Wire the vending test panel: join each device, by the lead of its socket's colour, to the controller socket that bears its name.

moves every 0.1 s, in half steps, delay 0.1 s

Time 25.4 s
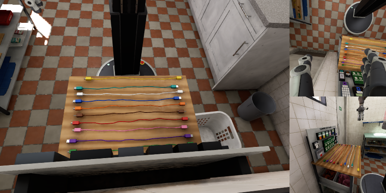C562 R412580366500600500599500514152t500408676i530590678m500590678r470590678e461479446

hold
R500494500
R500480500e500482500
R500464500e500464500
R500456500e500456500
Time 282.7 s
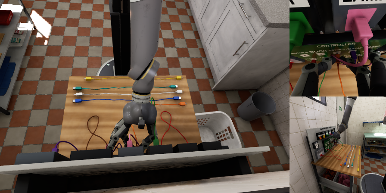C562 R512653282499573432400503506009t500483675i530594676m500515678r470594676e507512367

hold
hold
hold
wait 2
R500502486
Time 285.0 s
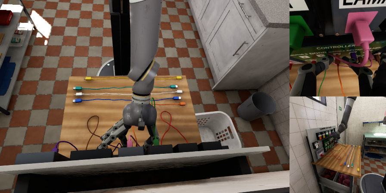C562 R512653281499573432400504506025t500474676i530624658m500523678r470625657e506512367

R497512510t500501500
Rt500502500
hold
Rt500505500m500495500
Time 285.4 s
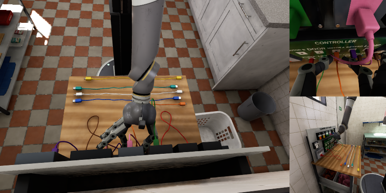C562 R512655283497573432400500505025t500474676i530624657m500522678r470625657e508513367

Rt500506500
Rt500506500m500495500
Rt500506500m500494500
Rt500500499m500495500
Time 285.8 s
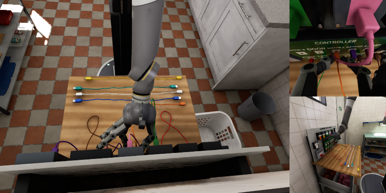C562 R512655283497573432400500505017t500478676i530624657m500519678r470625657e509513367

Rm500498500
R498500500t500516494i500497503m500479491r500498502
Rt500530487i500493506m500461477r500495505
R500500500t500539479i500493506m500450464r500492507
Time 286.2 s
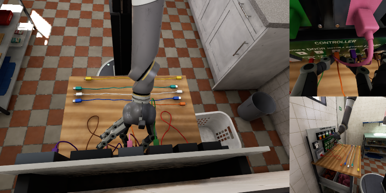C562 R512655283497573432400500505012t500479676i530624657m500514678r470625657e508513367

R499498492i500492506r500492507
R500498482i500492506r500492506
R499498474i500492506r500491506
R498496470i500492505r500493505
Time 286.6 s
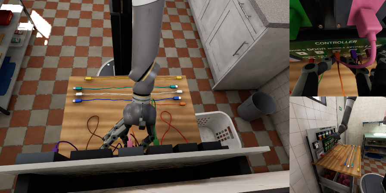C562 R512655282497574432400500504008t500483675i530615665m500515678r470616665e509513367

R500494466i500492505r500492505
R499494464t500534481i500492505r500492505
Ri500492505
Ri500493504r500495503
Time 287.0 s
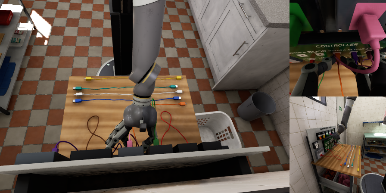C562 R513655280497574433400500504008t500484674i530605671m500515678r470606671e509514366

hold
hold
R496500484t500530484i500501499m500453469r500499500
R499500492t500516493i500510494m500472485r500508495
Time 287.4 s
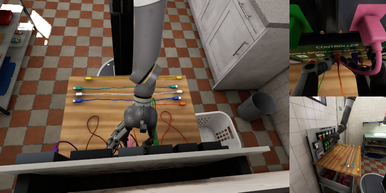C562 R513655280497574433400500505008t500484674i530600674m500515678r470604672e509514366

R499500494t500499500i500520487m500497497r500514490
R500498498498500500500t500494502i500521485m500505500r500516489
R499492506t500491502i500513490m500508500r500516487
R500484516t500491502i500506495m500508501r500512490
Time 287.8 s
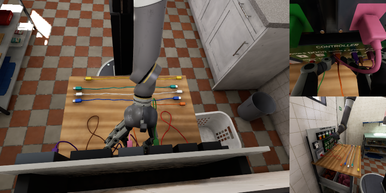C562 R513655281497573432400500505013t500481675i530617663m500517677r470615665e509514367

R496470531t500494501i500505496m500505501r500504496
R490456544500500498500t500498500m500501500r500504496
R479442553500498498500t500501500i500504496m500499500r500501499
R472436564500494498500
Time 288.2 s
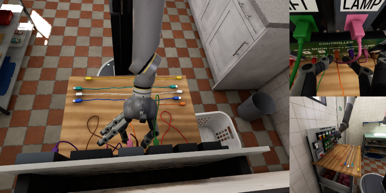C562 R512648287497573431400501505027t500474676i530622660m500524678r470624657e507506370

R473434570500492498500i500503497e456428552
R475438574502488498500i500504496e457432558
R484446577502480500500
R492452580500474500500
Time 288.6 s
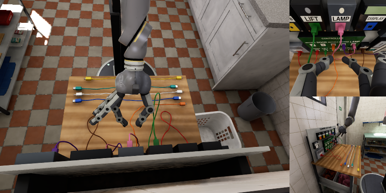C562 R506634302502573431400502499024t500475676i530621660m500523678r470625657e498490382

R505462582500470500500
R519474580502466498500
R532486575502462498500
R539496569500462500500
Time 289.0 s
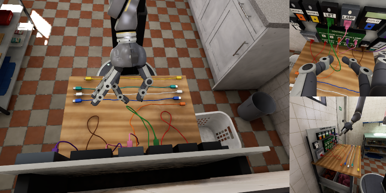C562 R507625320517573433403501477024t500475676i530621660m500523678r470625657e488480394

R547504565500462500500
R554514558502462498500
R559522553502462498500e488516483
R563526550500462500500
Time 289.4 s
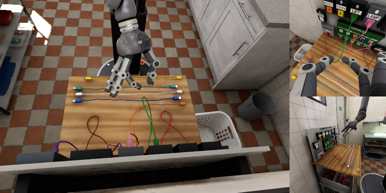C562 R518626335535573441413501450024t500475676i530621660m500523678r470625657e482479397

R571532547500462500500
R574536543502464498500
R573542537502464500500
R571548533500464500500
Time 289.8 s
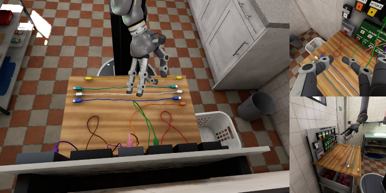C562 R533632346550573453431501428024t500475676i530621660m500523678r470625657e482485390

R570556525500464500500e519556445
R565562516502468500500e525564442
R557572507502470500500e523574443
R550582498500474500500e521584443
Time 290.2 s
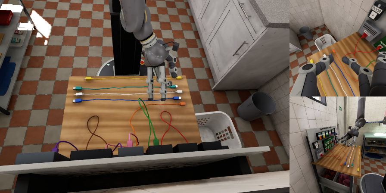C562 R549645352561573468453501412024t500475676i530621660m500523678r470625657e487498377

R539588491500480500500e519590447
R528588486500486500500e520588455
R516578484500492500500
R508562485
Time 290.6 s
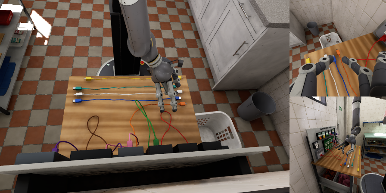C562 R558664350565573479468502405024t500475676i530621660m500523678r470625657e491518366

R501542490
R497526496
R498510498
R500502498
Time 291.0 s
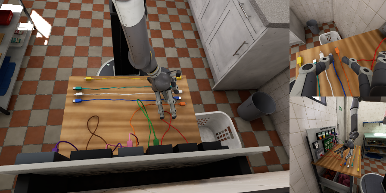C562 R559675348566573480469502405024t500475676i530621660m500523678r470625657e491528362

hold
hold
hold
R508504499500498500500
R519510493500496500500
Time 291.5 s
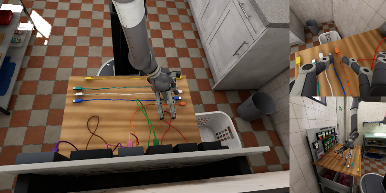C562 R559675348565573480469502405024t500475676i530621660m500523678r470625657e492529362

R533520488500492500500
R543528486500490502500
R539530487500490502500
R529532490500492500500e523534491
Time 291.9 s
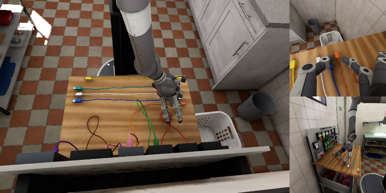C562 R567680345566573484475502403024t500475676i530621660m500523678r470625657e496533360

R515530494e519528493
R506528499
R500520500
R498512500500500500500t500505500i500503497m500496500
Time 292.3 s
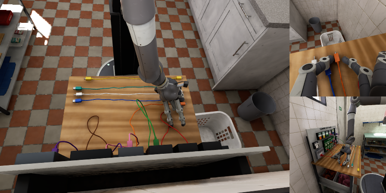C562 R570687344567573486478501402024t500475676i530621660m500523678r470626656e500540359

R497510496t500506500m500495500
R497510492m500495500
Rt500506500m500495500
Rt500507499m500495500
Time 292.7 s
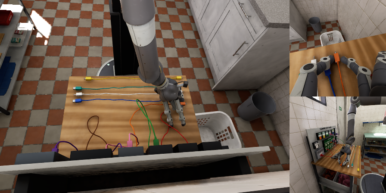C562 R570687344567573486479501402018t500477677i530620661m500518678r470626655e500541358

R497510494t500508499m500495500
Rt500505499m500498500
Rt500510496i500503497m500489495r500497503
Rt500517493i500499501m500478490r500493506
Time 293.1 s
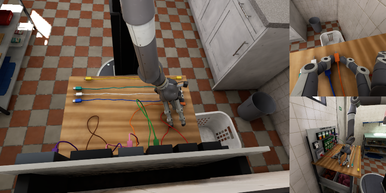C562 R570687344567573486479501402014t500479677i530620661m500516679r470626655e499541358

R497508494t500523490i500495504m500470485r500492507
R498502498i500493505r500492507
R501496504t500521491i500493505m500472486r500495504
R503494506t500515494i500499500m500480491
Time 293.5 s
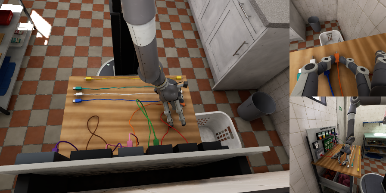C562 R570687343566573485478500402010t500481676i530615665m500514677r470623658e500540358

Rt500505497i500508494m500494497r500499500
Rt500498499i500512490m500505500r500503497
Rt500497500m500506501r500503497
Rt500497500m500506501r500504497
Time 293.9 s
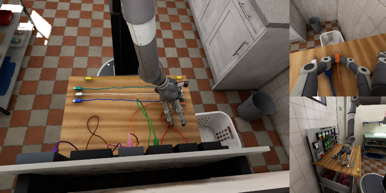C562 R570686344567573486478501402014t500479676i530621660m500517677r470623658e500540359

R500498500t500495500i500505496m500506500
R490486499t500497500i500505496m500504500r500501500
R480472499m500502500
R476466499i500503497
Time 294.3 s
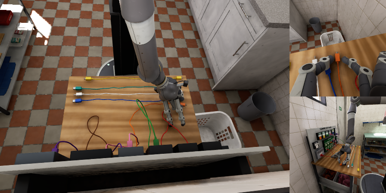C562 R569684344567573486478501402024t500476676i530623659m500523678r470626656e498539359

R480468501
R490482499
R498494498
hold
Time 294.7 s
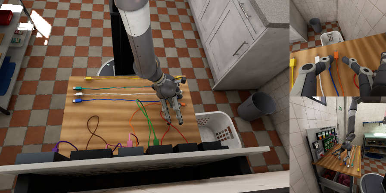C562 R565679344567573486478502402024t500476676i530625657m500523678r470623658e495532360

hold
R497496504
R493492509
R491490509
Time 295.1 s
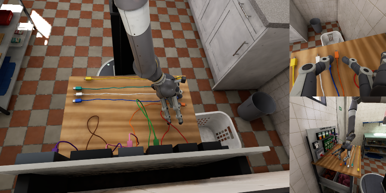C562 R565678345567573486478502402024t500476676i530625657m500523678r470623658e495532360

R491492507
R493498505
R495502505
R496502503
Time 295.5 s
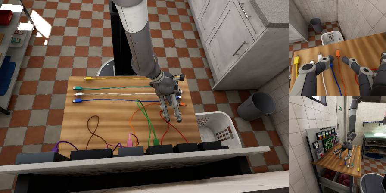C562 R563677346567573486478502402024t500476676i530625657m500523678r470623658e493530361

hold
hold
hold
R508504499500502500500
R516510496500506500500
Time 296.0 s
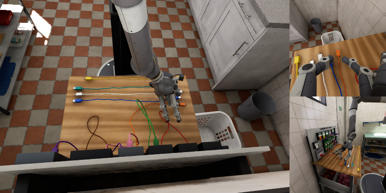C562 R563677346567573486478502402024t500476676i530625657m500523678r470623658e493531361

R525518493500512500500
R529526492500514500500
R526528495500512500500
R515526494500508500500
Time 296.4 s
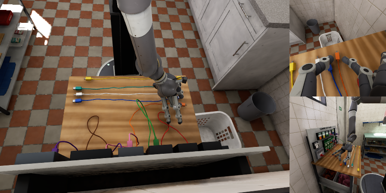C562 R568681345566573482471502404024t500476676i530625657m500523678r470623658e497535360

R506526499500504500500e520524495
R500524500e516522496
R500518500r500502498e506518497
R498516498t500504500m500496500r500500499e492516497
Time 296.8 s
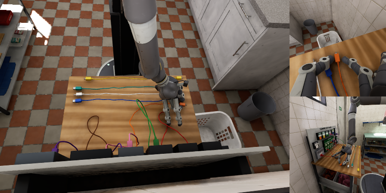C562 R570686344565573478468501405024t500476676i530625657m500523678r470625657e501540359

R498514496t500505500m500495500
R495510493m500495500
Rt500505500m500495500r500501499
Rt500505500m500495500
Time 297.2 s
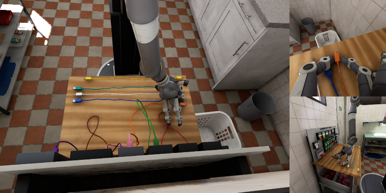C562 R570687344564573477467498406017t500478676i530625657m500519678r470623658e502540358

Rt500505500m500495500
Rt500504499i500499501m500494498r500501499
Rt500512495i500494505m500482492r500498501
Rt500519492i500493506m500472487r500495505
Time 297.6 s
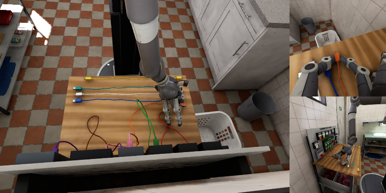C562 R570687344564573477467498405013t500480677i530625657m500516679r470623659e502540358

Rt500521491i500492506m500470485r500491507
R500512498i500492506r500490508
Ri500492506r500492506
R500510500i500492505
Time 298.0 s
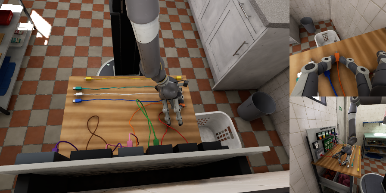C562 R570687343563574476467497406009t500481676i530617663m500514678r470622660e502540358

R502504502i500492505r500492506
R502492502509500495500i500492505
R502476502509504495500i500492505
R504460499507510495500i500492505r500492506
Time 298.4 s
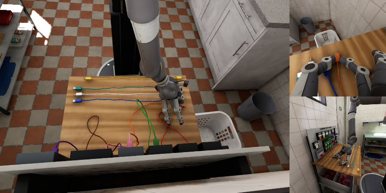C562 R569686343563574476467498406009t500482676i530607670m500514678r470619661e502539359

R505452493505518495500t500519492i500492504m500473487r500492505
R506450485502526498500t500513495i500494503m500481492r500492505
R505454479500532500500t500509497i500495502m500487495r500492505e528454512
R505458475500534500500t500511496m500484494r500492505e536458513
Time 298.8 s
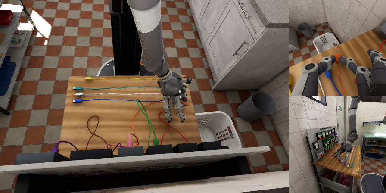C562 R570676341561573470454502411009t500482676i530597675m500514678r470609669e502530360

R502460471500536500500t500514495m500481492r500492505e534460514
R502458469500536500500t500516494m500478490r500493504e534462516
R502458469500536500500t500517493m500475488e539460519
R502460469500536500500t500519491m500472486r500498501
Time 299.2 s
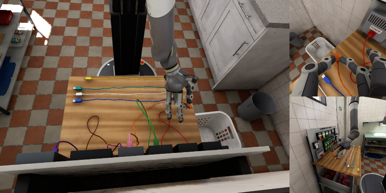C562 R571668335552573456434502425010t500481676i530595676m500515678r470601674e509521364

R500460468498536500500t500520491m500471485r500499500
R498460466498538502500r500499500
R496458466500538502500r500499500
R495452462500536500500r500497501
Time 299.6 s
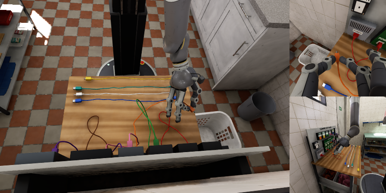C562 R570658327536573442414502449009t500482676i530595676m500515678r470597675e518512369

R492446455498536500500
R489440449498536502500
R489432443500534502500
R486426441500532500500
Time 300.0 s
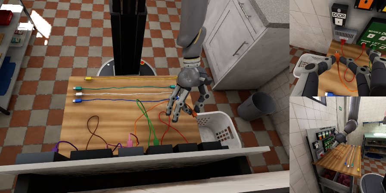C562 R568646317518573434403502475009t500482676i530595676m500515678r470595676e526502376

R480422440500526500500
R476428439500520500500
R478440438500512500500
R482458442500508500500t500515493i500499500m500477489r500499500
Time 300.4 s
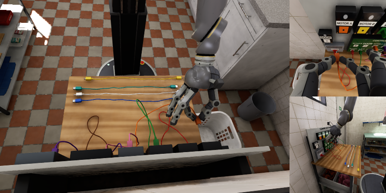C562 R563629304505574432400503495009t500482676i530595676m500515678r470595676e530491386

R489476449t500510496i500498501m500485494r500498501
R493492461498502500500t500509497i500499500m500486495r500499500
R497502476
R498506488i500501500r500501500
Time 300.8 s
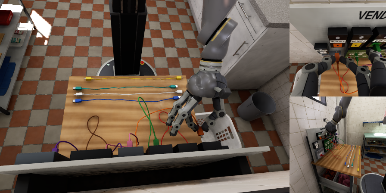C562 R561623292503573432400503499010t500481676i530593677m500515678r470593677e531490387

hold
hold
hold
R500500498500506500500
